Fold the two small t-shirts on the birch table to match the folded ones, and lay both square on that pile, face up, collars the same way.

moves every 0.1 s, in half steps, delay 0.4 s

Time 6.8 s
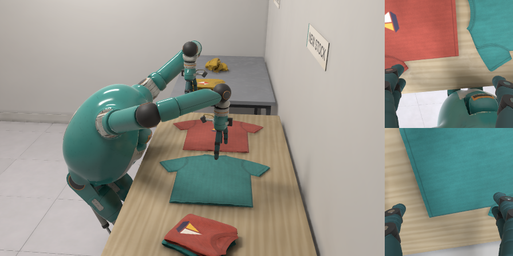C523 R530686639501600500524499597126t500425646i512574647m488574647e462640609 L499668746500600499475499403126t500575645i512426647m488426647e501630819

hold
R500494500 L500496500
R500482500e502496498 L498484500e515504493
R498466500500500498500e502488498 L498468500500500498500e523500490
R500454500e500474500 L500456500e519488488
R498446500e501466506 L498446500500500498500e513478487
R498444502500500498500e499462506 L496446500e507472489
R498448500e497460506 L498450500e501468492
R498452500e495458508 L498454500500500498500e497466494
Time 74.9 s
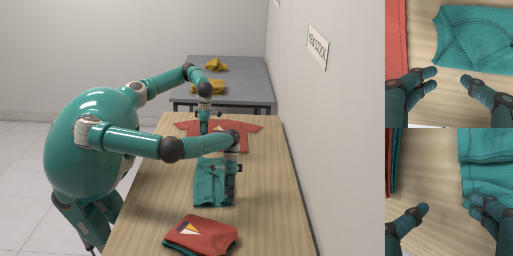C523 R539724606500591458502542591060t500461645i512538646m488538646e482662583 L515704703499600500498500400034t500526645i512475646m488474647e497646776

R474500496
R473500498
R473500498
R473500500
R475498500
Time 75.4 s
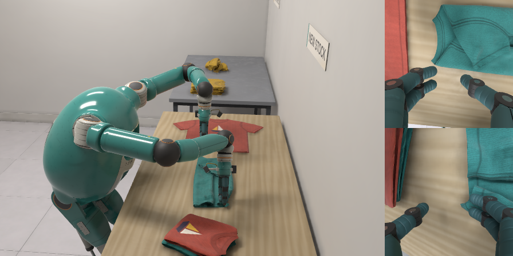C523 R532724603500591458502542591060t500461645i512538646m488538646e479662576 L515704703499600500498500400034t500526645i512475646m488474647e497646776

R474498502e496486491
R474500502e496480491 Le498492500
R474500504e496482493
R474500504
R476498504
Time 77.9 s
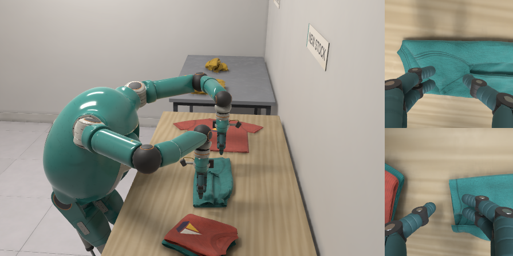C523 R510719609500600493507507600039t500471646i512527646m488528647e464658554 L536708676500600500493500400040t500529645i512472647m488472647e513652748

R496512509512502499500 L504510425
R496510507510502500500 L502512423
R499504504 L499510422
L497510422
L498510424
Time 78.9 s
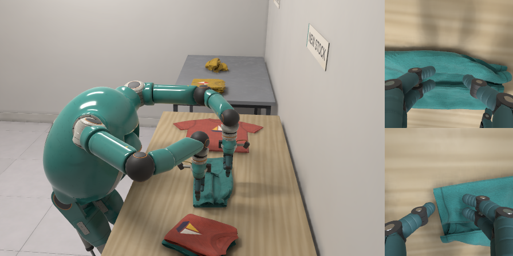C523 R508722613500600509509491599040t500471646i512528647m488528647e460662551 L538714636500600501492501400040t500529645i512472647m488472647e514656707

L496516450
L494516452
L496516458
L495514462
L496512468
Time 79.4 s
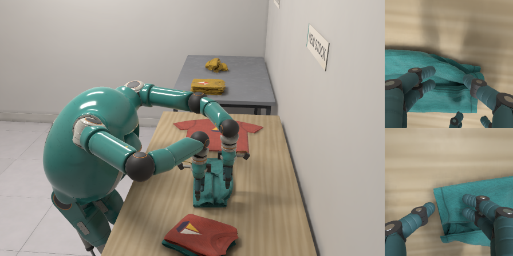C523 R508722613500600509509491599040t500471646i512528647m488528647e460662551 L536718621500600502492502400040t500529645i512472647m488472647e509657692

L497510472
L498506484
hold
hold
R498506500 L498506500
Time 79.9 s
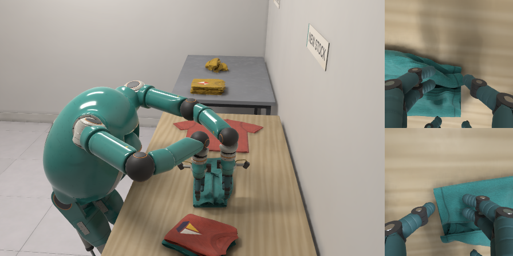C523 R508722613500600509509491599040t500471646i512528647m488528647e460662551 L535722610500600502492502400040t500529645i512472647m488472647e498660675

R498512499 L496514501
R498518499 L494520501
R498520500500498498500 L493522504498502500500
R496520501 L493524504
R496520499 L493522504
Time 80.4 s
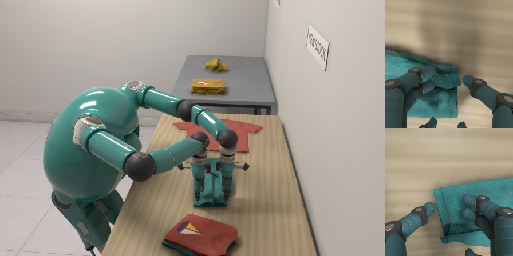C523 R508723613500600509509491599040t500471646i512528647m488528647e460662551 L534723610501600502492502400040t500529645i512472647m488472647e498661674

R496518499 L492518502
R498514499 L494514501
R498508500 L499510502500500502500
hold
R500500500
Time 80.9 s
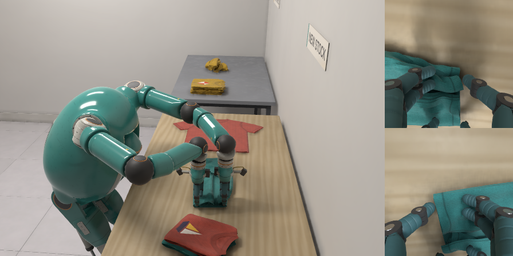C523 R507729613501600509508491599040t500471646i512528647m488528647e459665550 L532729611501600501491501400040t500529645i512472647m488472647e500664678

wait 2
R500502500 L500502500
R500506500 L500504500
R500508500 L500508500
R500506500 L500508500
R500506500 L500506500
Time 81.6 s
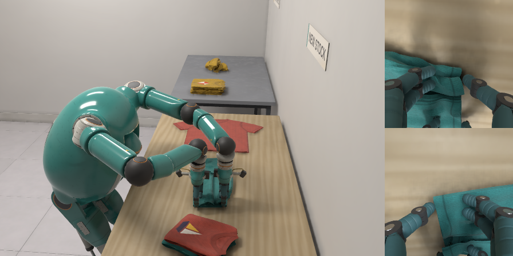C523 R507730613501600509508491599040t500471646i512528647m488528647e459666550 L532730611500600501491501400040t500529645i512472647m488472647e500665678

R500506502 L500506500
R500506502
R500508500
L500504498
L500506498m500499500
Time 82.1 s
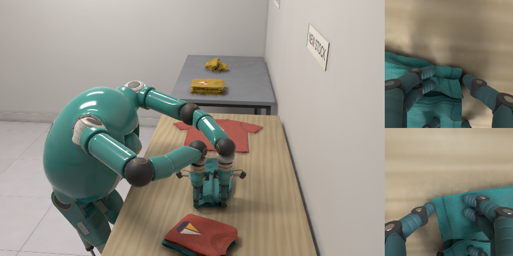C523 R507732613501600509508491599040t500471646i512528647m488528647e459667550 L532732611500600501491501400040t500529645i512472646m488472647e500666678

Rm500501499
hold
hold
Lm500499501
hold
Lm500498501
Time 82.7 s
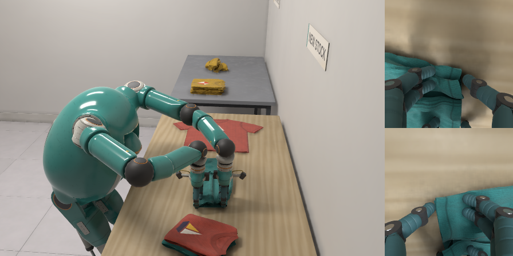C523 R507732613501600508508492599040t500471645i512528647m488528646e459667550 L532732611500600502491502400040t500529645i512472646m488472646e500666677

Rt500505500i500495500m500496501 Lt500495500i500505500m500504501
hold
Ri500495500m500496500 Lm500504500
Rt500505500i500495500m500495500 Lt500496500i500505500m500505500
Rt500505500i500495500m500495500 L500506498t500496500i500505500m500505500
Rt500505500i500495500m500495500 Lt500496500m500505500
Rt500505500i500495500m500495500 Lt500495500i500505500m500505500
Rt500505500i500494500m500494500 Li500505500m500505500
R500506498t500505500i500494500 L501506498t500495500i500505500m500505500
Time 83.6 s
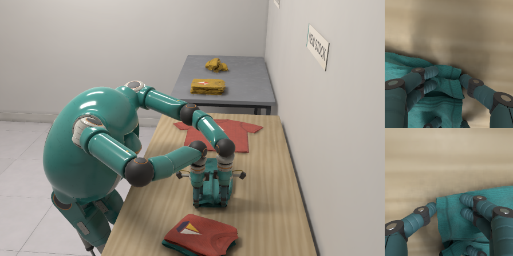C523 R507732613501600508508492599030t500476645i512523647m488524647e459667550 L532732611500600502491502400030t500523645i512478646m488475647e500666677

Rt500505500i500494500m500494500 Lt500495500i500505500m500500501
Rt500505500i500494500m500494500 Lt500495500i500505500m500499500
R499508496t500505500i500493499m500494499 Lt500495500i500505500
Rt500505500i500493499m500493499 Lt500495500i500505500
Rt500505500i500493499 Lt500495500i500505500
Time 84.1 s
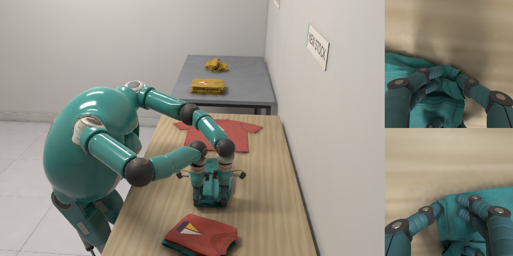C523 R507732613501600509508491599018t500482646i512517647m488518647e459667550 L532732611500600502491502400019t500517645i512485647m488478647e500666677

Rt500505500i500499500m500494500 Lt500494500i500505500
R499506496t500506500m500494500 Lt500494500i500505500m500499501
Rt500507499m500499499 Lt500494499i500506499
R499508496t500505499i500499499m500499499 Lt500493499i500507499
Rt500510495i500491497m500490496 L500508500t500498499i500505499
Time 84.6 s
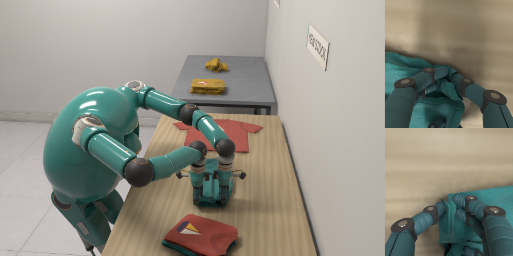C523 R507732613502600509508491599008t500488646i512512647m488514647e459667550 L532732611500600502491502400010t500511646i512491647m488476646e500666677

Rt500517491i500484494m500483494 Lt500490496i500509496m500507499
Rt500522486i500480491m500478491 Lt500482490i500516492m500514496
Rt500522487 L501506498t500476486i500520489m500518494
Ri500482492
Rm500481492
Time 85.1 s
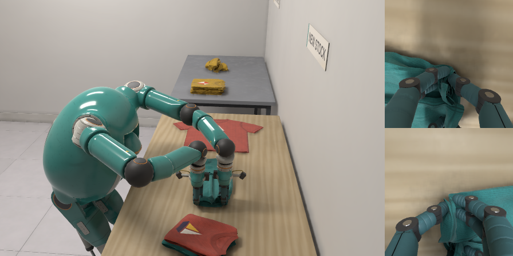C523 R507732613502600509508491599002t500493646i512512647m488513647e459667550 L532732611500600502491502400005t500507646i512493648m488477646e500666678

L500506498
R499508496 Lm500508497
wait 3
L500508500
hold
L500506498
